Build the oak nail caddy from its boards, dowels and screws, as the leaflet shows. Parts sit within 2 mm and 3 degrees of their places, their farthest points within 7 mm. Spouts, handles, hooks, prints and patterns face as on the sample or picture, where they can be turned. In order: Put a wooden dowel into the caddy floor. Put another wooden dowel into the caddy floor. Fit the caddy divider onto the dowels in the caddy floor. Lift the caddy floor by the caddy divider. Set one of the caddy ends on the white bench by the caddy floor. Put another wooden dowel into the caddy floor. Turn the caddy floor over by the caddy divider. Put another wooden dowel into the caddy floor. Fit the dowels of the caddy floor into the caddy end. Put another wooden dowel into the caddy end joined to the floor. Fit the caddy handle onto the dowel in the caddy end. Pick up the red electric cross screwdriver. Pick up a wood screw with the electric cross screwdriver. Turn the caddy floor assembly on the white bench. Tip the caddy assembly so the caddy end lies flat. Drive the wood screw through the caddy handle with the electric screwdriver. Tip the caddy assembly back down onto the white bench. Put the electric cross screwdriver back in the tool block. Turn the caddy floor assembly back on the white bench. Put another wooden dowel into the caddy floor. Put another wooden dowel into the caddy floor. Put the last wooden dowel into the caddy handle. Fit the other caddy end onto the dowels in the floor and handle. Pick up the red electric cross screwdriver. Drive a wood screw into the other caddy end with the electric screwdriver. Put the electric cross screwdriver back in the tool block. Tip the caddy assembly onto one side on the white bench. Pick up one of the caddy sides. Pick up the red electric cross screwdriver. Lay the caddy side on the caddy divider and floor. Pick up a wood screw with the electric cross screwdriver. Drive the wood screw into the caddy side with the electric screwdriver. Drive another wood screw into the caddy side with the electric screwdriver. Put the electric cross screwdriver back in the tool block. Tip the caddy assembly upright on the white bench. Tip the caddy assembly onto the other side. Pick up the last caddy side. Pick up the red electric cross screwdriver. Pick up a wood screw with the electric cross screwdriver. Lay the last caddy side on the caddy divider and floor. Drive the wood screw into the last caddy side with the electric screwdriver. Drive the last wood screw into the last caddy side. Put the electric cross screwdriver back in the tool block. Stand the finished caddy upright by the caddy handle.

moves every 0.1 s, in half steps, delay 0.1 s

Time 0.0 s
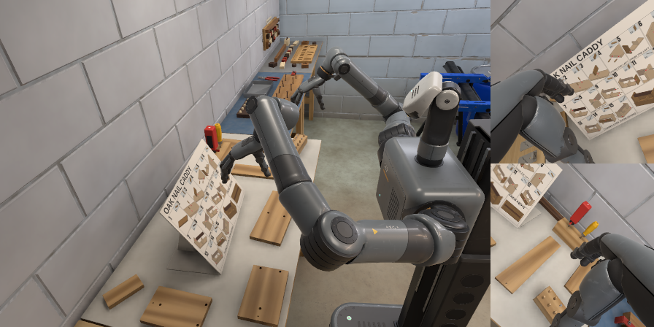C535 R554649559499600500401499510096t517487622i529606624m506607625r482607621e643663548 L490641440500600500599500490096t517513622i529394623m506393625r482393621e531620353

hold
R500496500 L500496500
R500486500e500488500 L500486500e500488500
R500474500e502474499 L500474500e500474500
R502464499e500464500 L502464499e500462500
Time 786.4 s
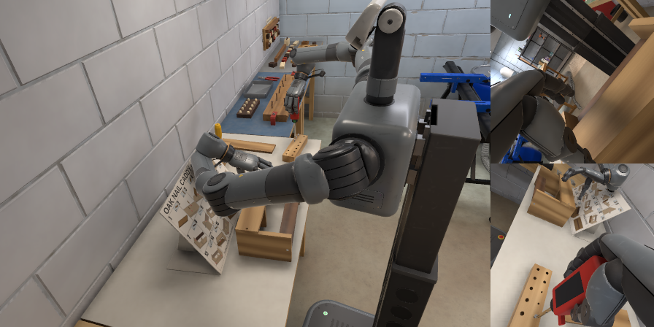C535 R547670599498600493439493421031t496520620i525563624m506573625r486568622e602597553 L496682484534593517410526535096t516510623i529397624m506397625r482397621e477631405

E438500
E416500
E413500
E432500
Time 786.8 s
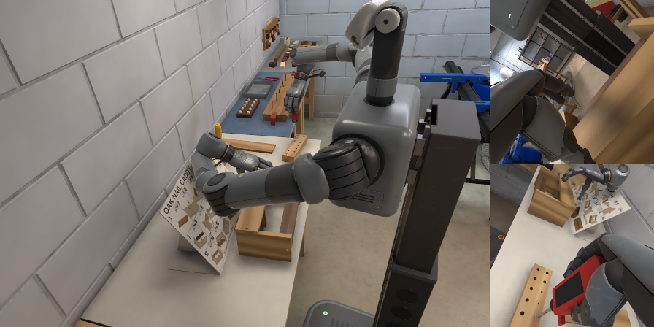C535 R547670599498600492439493421031t496520620i525563624m506573625r486568622e602597553 L496682484534593517410526535096t516510623i529397624m506397625r482397621e477631405

hold
hold
hold
hold
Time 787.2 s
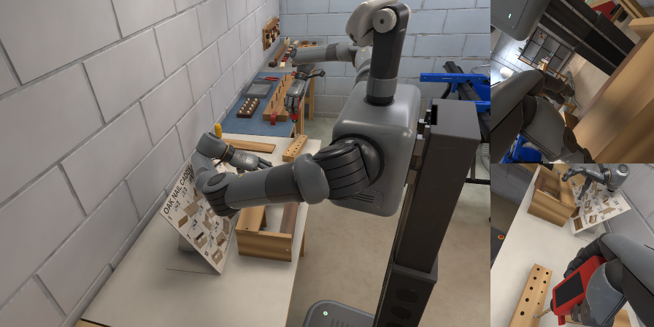C535 R547670599498600492439493421031t496520620i525563624m506573625r486568622e602597553 L496682484534593517410526535096t516510623i529397624m506397625r482397621e477631405

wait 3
R501498498502502501500
R500498497502504501500
R500500497499508502500
R500500497499510502500t519550480r501492498
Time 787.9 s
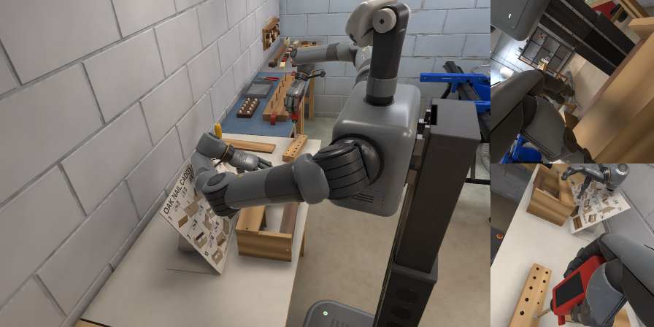C535 R547670599497600493437492423031t496520620i525563624m506573625r486568622e603597553 L496682484534593517410526535096t516510623i529397624m506397625r482397621e477631405

R501500498500512503500
R501500496500512503500
R501500496499508502500
R500500497499504502500
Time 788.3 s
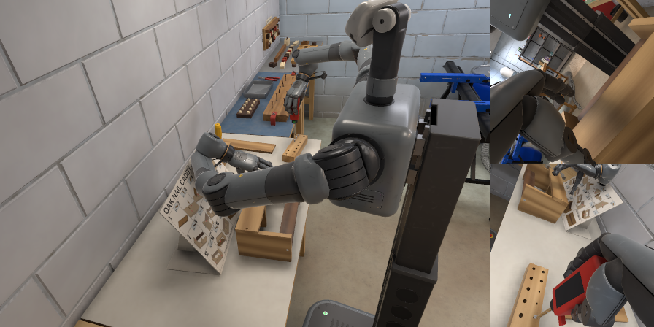C535 R547671598495600492431491428031t495520619i525563624m506573625r486568622e605595552 L496682484534593517410526535096t516510623i529397624m506397625r482397621e477631405

hold
hold
hold
hold
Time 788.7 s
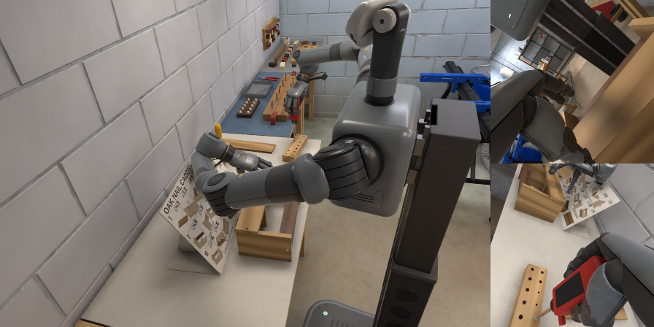C535 R547672598494599492430490429031t495520619i525563624m506573625r486568622e606595552 L496682484534593517410526535096t516510623i529397624m506397625r482397621e477631405

hold
R500500500
R500504500
R501506498
R501506498
R501506498
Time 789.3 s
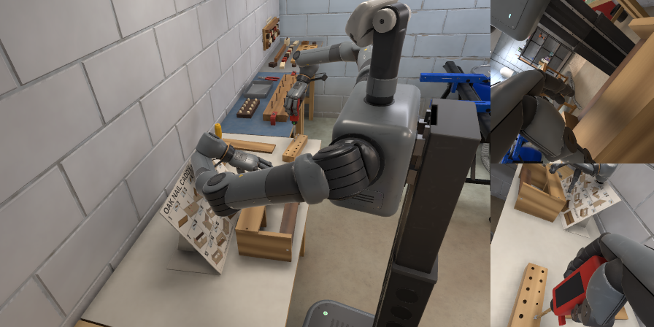C535 R547673598494599492430490429031t495520619i525563624m506573625r486568622e605596553 L496682484534593517410526535096t516510623i529397624m506397625r482397621e477631405

R501508498498500499500
hold
hold
R502506501
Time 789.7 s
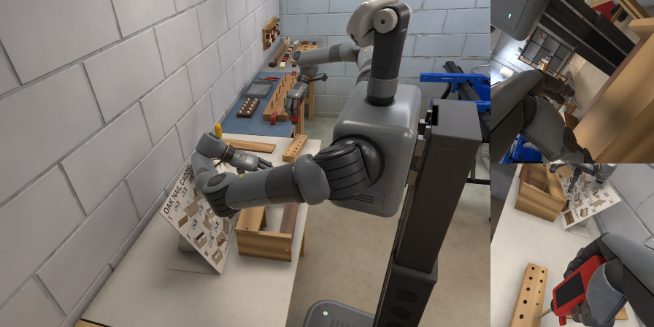C535 R547673598494599492430490429031t495520619i525562623m506573625r486568622e605596553 L496682483534593517410526535096t516510623i529397624m506397625r482397621e477631405

R502498501
R500486500
R500472500t521550481i498475487m500479492
R500462497
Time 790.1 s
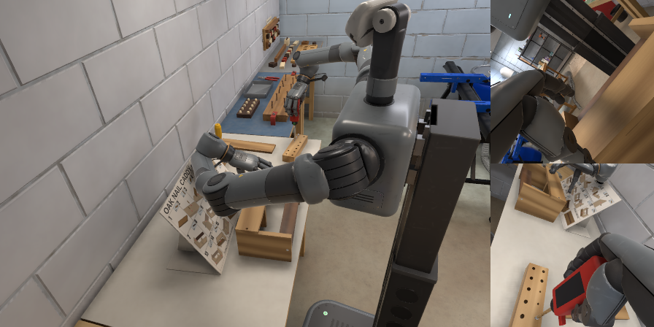C535 R547673598495599491430490429031t495520619i525562623m506573625r486568622e605596553 L496682484534593517410526535096t516510623i529397624m506397625r482397621e477631405

R500456497
R500454497
R500462500
R500476500
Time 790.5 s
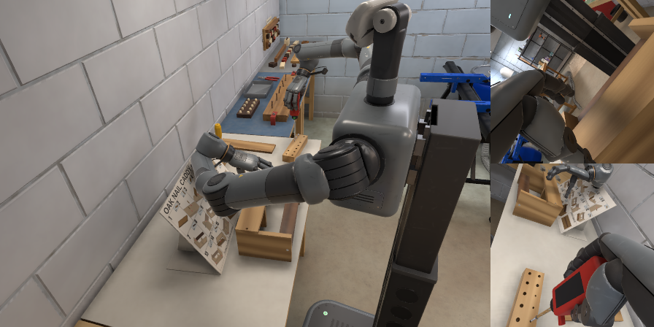C535 R547663598495599491430490429031t496520620i525562623m506573625r486568622e607592551 L496682484534593517410526535096t516510623i529397624m506397625r482397621e477631405

R498488499 L500500500
hold
R501496498
hold
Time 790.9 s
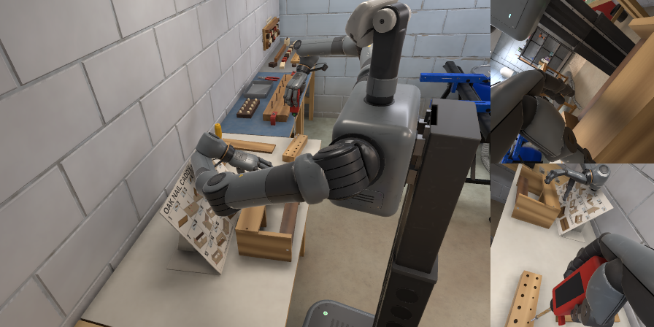C535 R547661598495599491430490429031t496520620i525562623m506573625r486568622e608592551 L496682484534593517410526535096t516510623i529397624m506397625r482397621e477631405

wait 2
R496496489 L497496490500498500500
R490494477498496499500 L493492477500496500500
R483488456494492495500 L485484458500492500500
R477484436492488494500 L479476440500488500500
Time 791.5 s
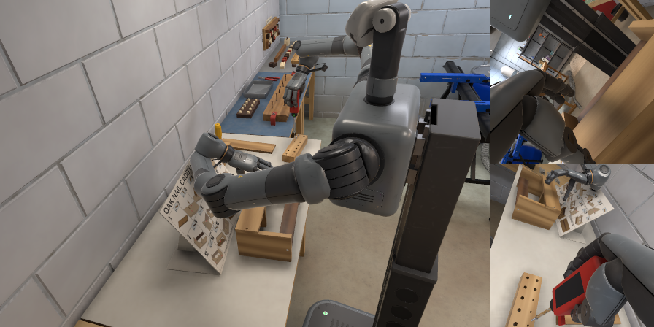C535 R546661595496599490432490428031t496520620i525562623m506573625r486568622e609591551 L495681481533593518409526533096t516510623i529397624m506397625r482397621e475631399

R470482418491484493500 L472472422500484500500
R467480410491480493500 L470468412500484500500
R465480409491480493500 L471468411500484500500
R465482409491482493500 L471466414500482497500
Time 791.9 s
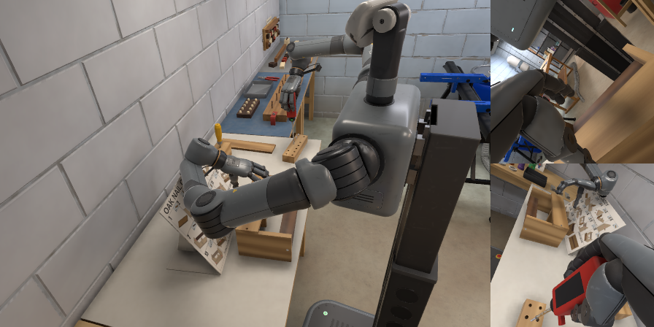C535 R539657577504598483441488420031t496520620i525562623m506573625r486568622e610589550 L489675464530593522406525522096t516510623i529397624m506397625r482397621e473628377

R466482407492482494500e496490499 L470466415500482497500
R466482407494480495500e488492503 L470468415500484500500
R465482406495480493500 L470468412500484500500
R465482406497482495500 L470468412498482499500
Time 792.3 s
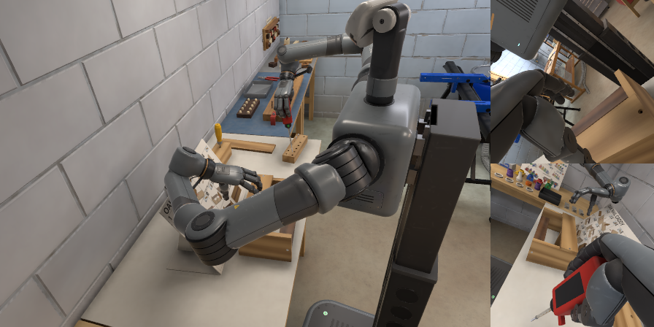C535 R532654557512597479453487413031t496520620i525562623m506573625r486568622e608587550 L482667445527593526404525509096t516510623i529397624m506397625r482397621e476622356

R466480407498482496500 L470468412498482499500
R466482407498482496500 L471468414500484500500
R466482407498482499500 L471468414500484500500
R466482407498482499500 L470468415498482499500
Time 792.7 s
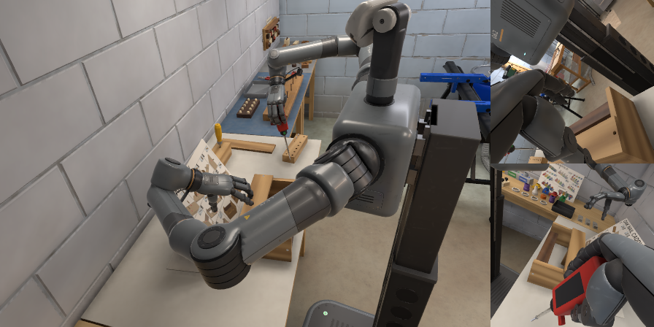C535 R525651536519596480465488407031t496520620i525562623m506573625r486568622e603589552 L475660426523593530403525496096t516510623i529397624m506397625r482397621e484613339

R466482407500484500500 L470466415498482499500
R466482407502484501500e457504507 L470468415500484500500
R466480407502484501500 L474472423500486500500
R467482406502484501500 L478476434498486499500
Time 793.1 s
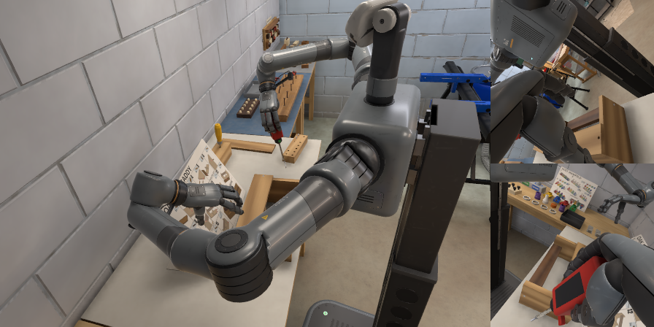C535 R517647516521596484477489403031t496520620i525562623m506573625r486568622e594591553 L469653408519593533405526483096t516510623i529397624m506397625r482397621e493602328

R469482407502484504500 L483482454498490499500
R468482408502486504500 L490488474500496500500
R467482410501488506500e437504496 L496496489500498500500
R468482408502488507500 L500500497
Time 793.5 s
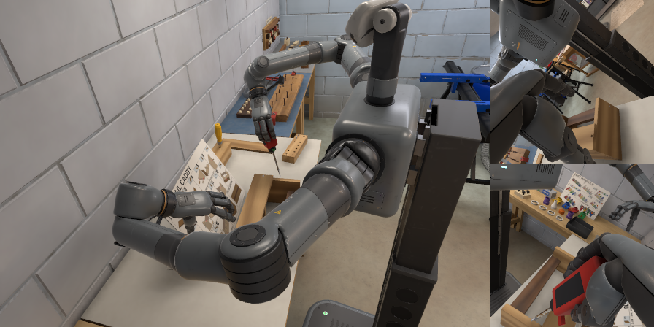C535 R510644495522597488489490401031t496520620i525562623m506573625r486568622e580593554 L465649399517593534406526477096t516510623i529397624m506397625r482397621e497598326

R469482407502488507500
R469482404501488508500
R469482407500488510500e426500477
R469482407500490510500e425496472
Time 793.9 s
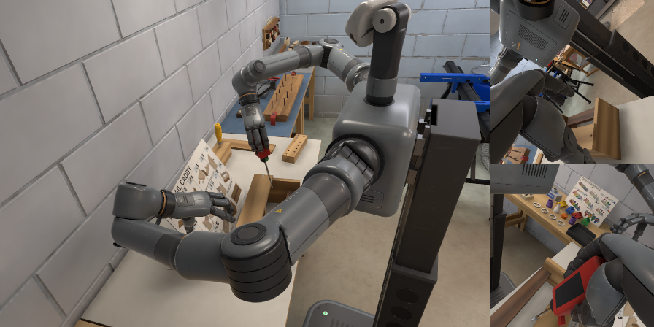C535 R503640475517598491499492400031t496520620i525562623m506573625r486568622e564594550 L465650399517593533406526477096t516510623i529397624m506397625r482397621e497598326

R469482407501490511500e426498467
R471482408499490512500e430494463
R469482410499492512500e434490458
R469482410499492512500e436494455
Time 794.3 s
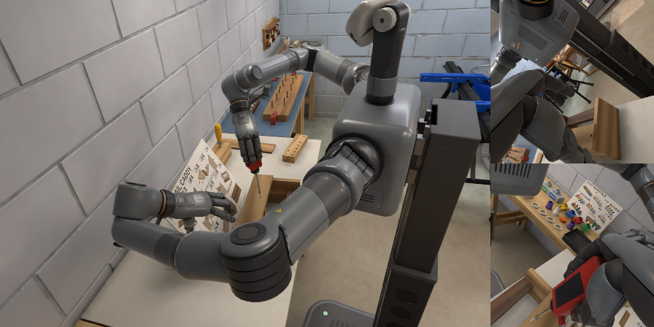C535 R497637457512599493506492401031t496520620i525562623m506573625r486568622e551594544 L465650399517593533406526477096t516510623i529397624m506397625r482397621e497598326

R472486416496494512500e443496455
R476494427497496510500e454496458
R483506451498496509500e466500468
R489518471
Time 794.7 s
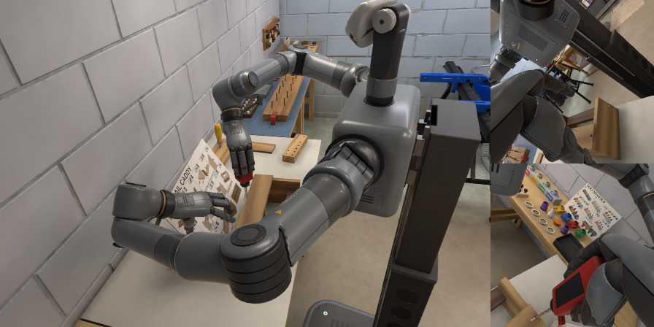C535 R491635438505600492512492401031t496520620i525562623m506573625r486568622e538592534 L465650399517593533406526477096t516510623i529397624m506397625r482397621e497598326

R494526488498500503500
R498530499
R500522503
R502512501
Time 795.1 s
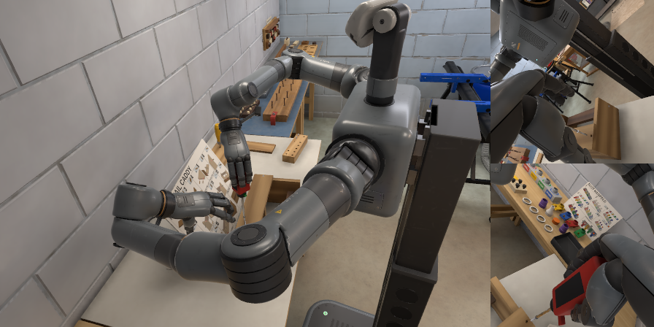C535 R489642434503600491513491401031t496520620i525562623m506573625r486568622e536596531 L465650399517593533406526477096t516510623i529397624m506397625r482397621e497598326

hold
hold
hold
hold
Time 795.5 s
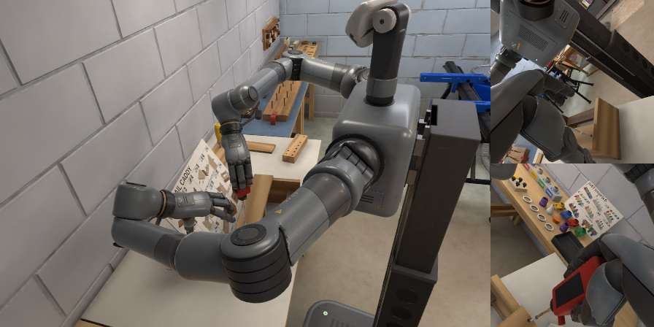C535 R489643434503600491513491401031t496520620i525562623m506573625r486568622e536596532 L465650399517593533406526477096t516510623i529397624m506397625r482397621e497598326

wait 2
R502498501 L504498498
L507496495
R502498501
hold
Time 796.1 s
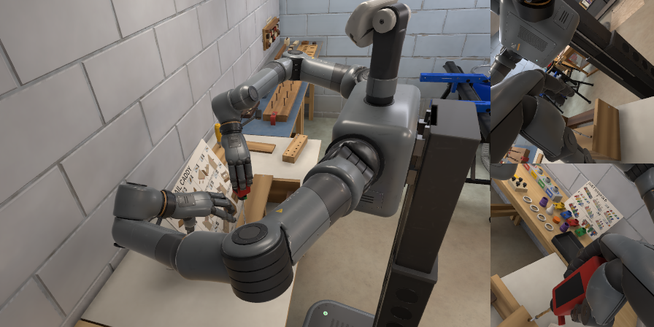C535 R489643434503600491513491401031t496520620i525562623m506573625r486568622e536596532 L466649398517593533406526477096t516510623i529397624m506397625r482397621e497597325

hold
R502500501
R503502500500498500500
R503506500
R503510500
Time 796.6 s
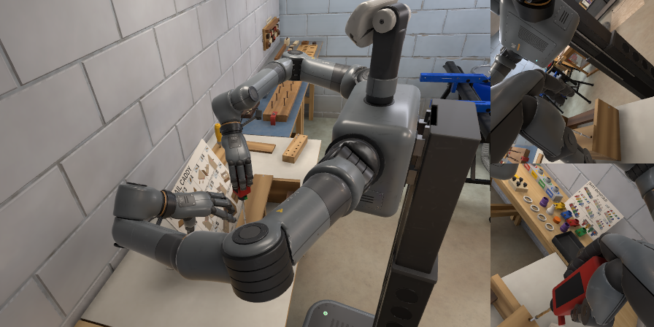C535 R489643434503600491514491401031t496520620i525562623m506573625r486568622e536596532 L466649398517593533406526477096t516510623i529397624m506397625r482397621e498597325

R503512500
R503510500
R502508501500500500500
R500504500
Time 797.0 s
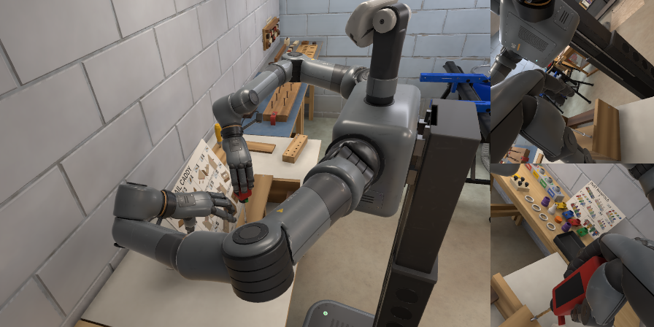C535 R490646434503600491514491401031t496520620i525562623m506573625r486568622e536598532 L466649398517593533406526477096t516510623i529397624m506397625r482397621e498597325

R500502500
hold
R502500501
hold
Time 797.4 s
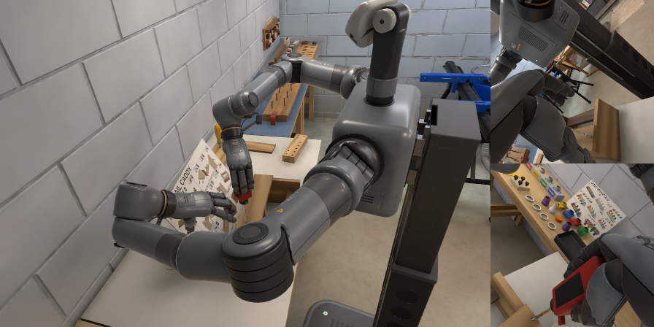C535 R490647434503600491514491401031t496520620i525562623m506573625r486568622e536598532 L466649398517593533406526477096t516510623i529397624m506397625r482397621e498597325

hold
R500500500
R500502500
R502506501
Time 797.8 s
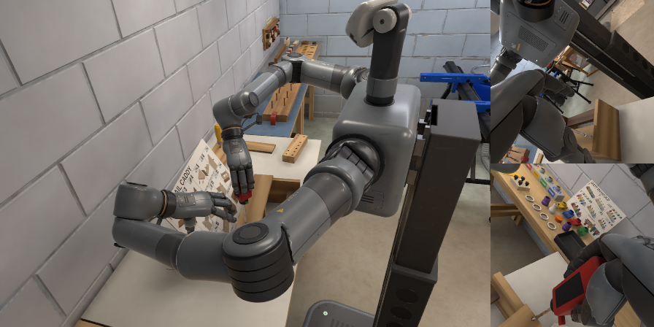C535 R489647434503600491514491401031t496520620i525562623m506573625r486568622e536598532 L466649398517593533406526477096t516510623i529397624m506397625r482397621e498597325

R502508501
R502510501
R502512501
R500514503
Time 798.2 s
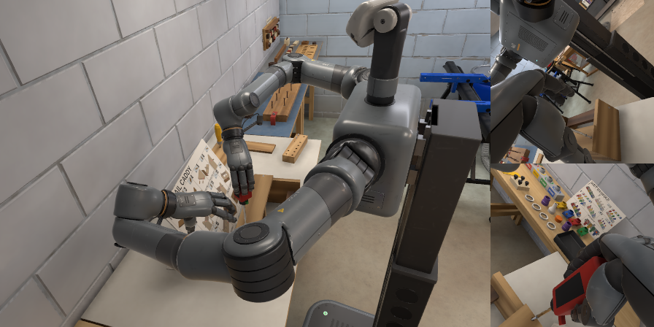C535 R490648434502600491514490401031t495520620i525562623m506573624r486568622e536599532 L466649398517593533406526477096t516510623i529397624m506397625r482397621e498597325

hold
hold
hold
R499512502
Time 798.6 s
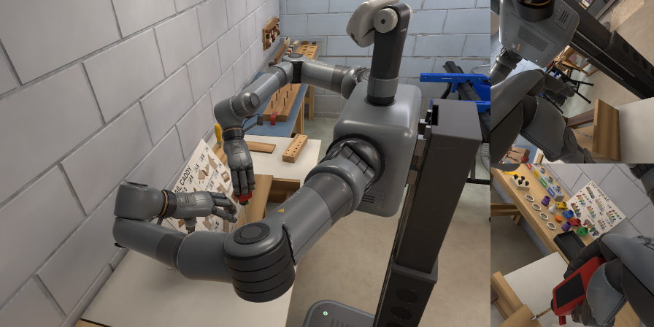C535 R490648434502600490515490402031t495520619i525562623m506573624r486568622e536599532 L466649398517593533406526477096t516510623i529397624m506397625r482397621e498597325

hold
hold
hold
hold
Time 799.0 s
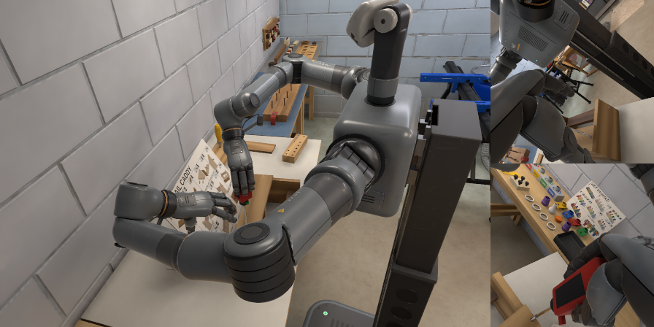C535 R490648434502599490515490402031t495520619i525561623m506572624r486568622e536599532 L466649398517593533406526477096t516510623i529397624m506397625r482397621e498597325

hold
hold
hold
hold
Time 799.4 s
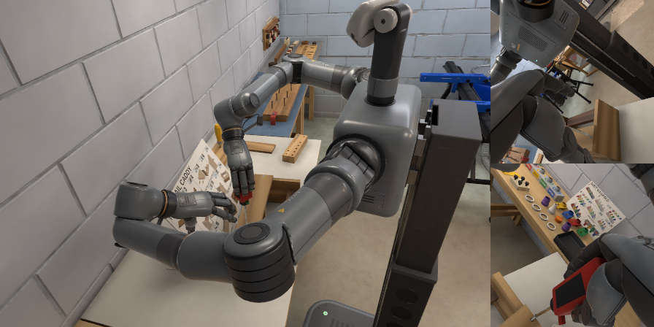C535 R490648434502599490515490402031t495520619i525561623m506572624r486568622e536599532 L466649398517593533406526477096t516510623i529397624m506397625r482397621e498597325

hold
hold
hold
hold
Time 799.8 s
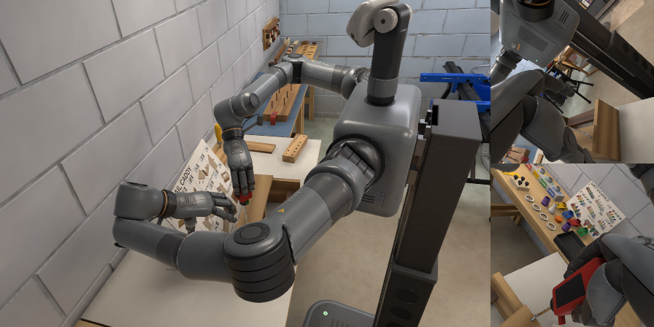C535 R490648434502599490514490402031t495520619i525561623m506572624r486568622e536599532 L466649398517593533406526477096t516510623i529397624m506397625r482397621e498597325

hold
hold
hold
hold
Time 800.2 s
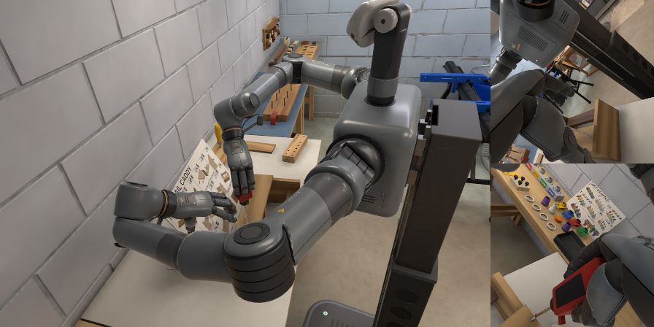C535 R490648434502599490515490402031t495520619i525561623m506572624r486568622e536599532 L466649398517593533406526477096t516510623i529397624m506397625r482397621e498597325

hold
hold
hold
Rt523551481i498475487r501493499
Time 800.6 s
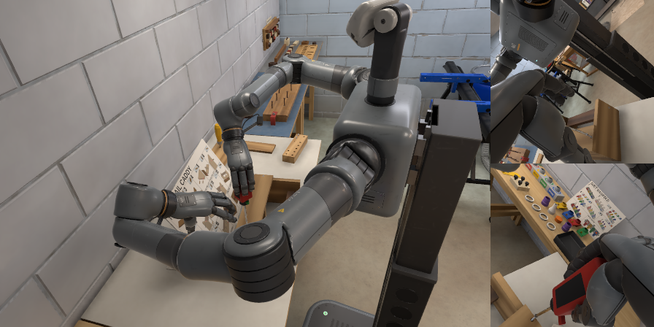C535 R490648434502599490514490402031t495520619i525561623m506572624r486568622e536599532 L466649398517593533406526477096t516510623i529397624m506397625r482397621e498597325

hold
hold
hold
hold
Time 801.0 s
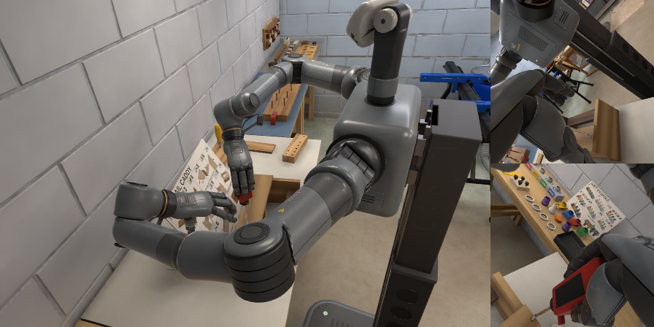C535 R490648434502599490515490402031t495519620i525561623m506572624r486568622e536599532 L466649398517593533406526477096t516510623i529397624m506397625r482397621e498597325

hold
hold
hold
R500508503
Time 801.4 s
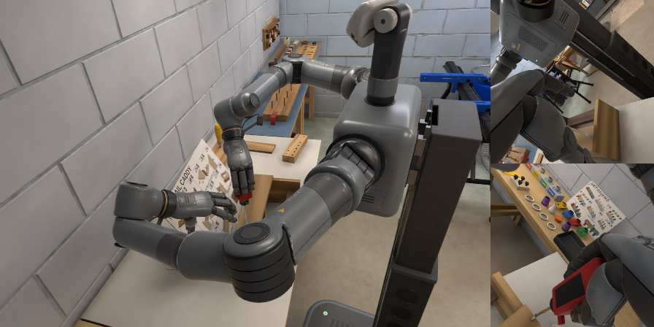C535 R490648434502599490515490402031t495519620i525561623m506572624r486567622e536599532 L466649398517593533406526477096t516510623i529397624m506397625r482397621e498597325

R499506504e498494499
R499502504e500494500
R499500502e498496499
Re500496497
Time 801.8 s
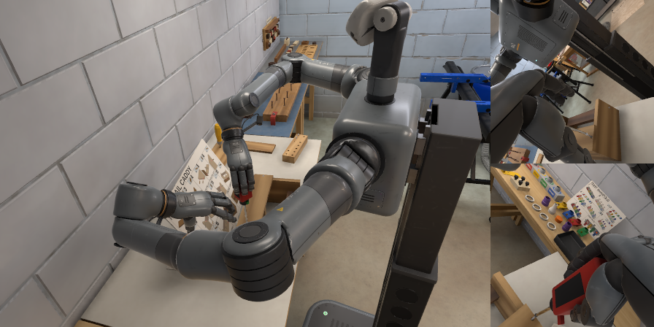C535 R490648434503600491514490402031t496519620i525562623m506572624r486567622e536598532 L466649398517593533406526477096t516510623i529397624m506397625r482397621e497596325

R502500501
Rr501492498
R500500500
hold
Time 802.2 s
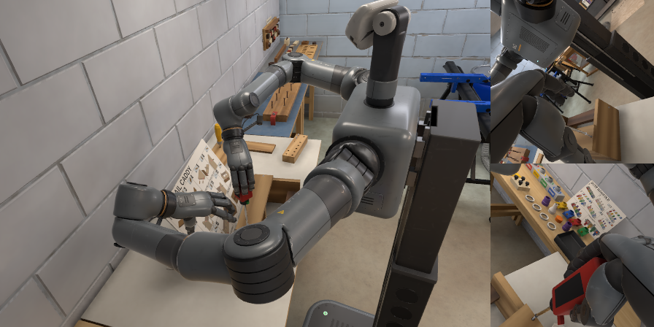C535 R490647434503600491514490401031t496519620i525562623m506572624r486567622e536598532 L466649398517593533406526477096t516510623i529397624m506397625r482397621e498598325

hold
hold
R499500502
R498500503
R498502503
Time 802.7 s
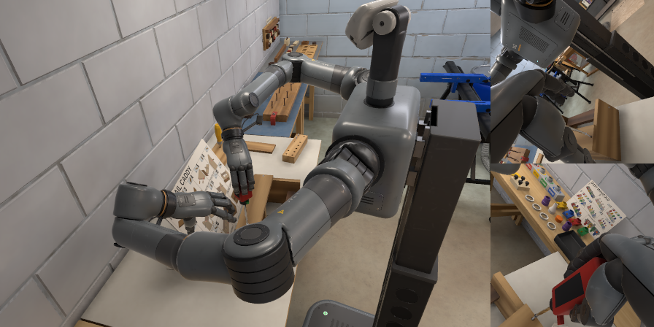C535 R489647434503600491514491401032t497519620i525562623m506572624r486567622e536598532 L466649398517593533406526477096t516510623i529397624m506397625r482397621e498598325

R498502503
R498504503t519551480i498475487
R499506502
R500508503
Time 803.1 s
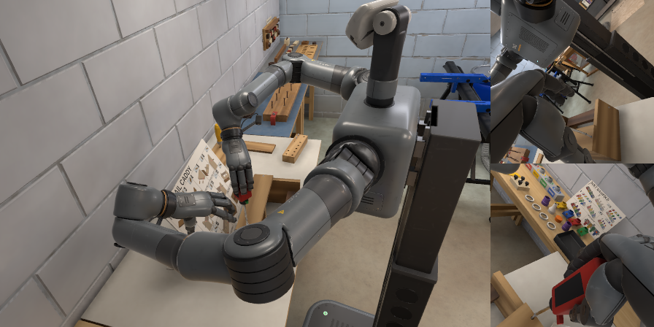C535 R489647435503600491514490402032t497519620i525562623m506572624r486567622e536598532 L466649398517593533406526477096t516510623i529397624m506397625r482397621e498598325

hold
R498508503
hold
hold
